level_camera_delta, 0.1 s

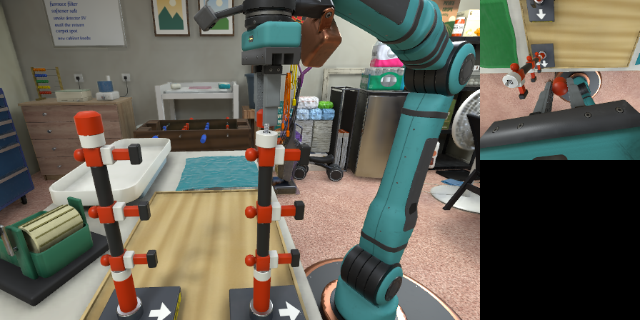R 39 73 387, 0 100 0, -25 0 97, 27. Camera 417, 0 35 94, 100 1 0

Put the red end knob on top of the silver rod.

R500498498500501500493
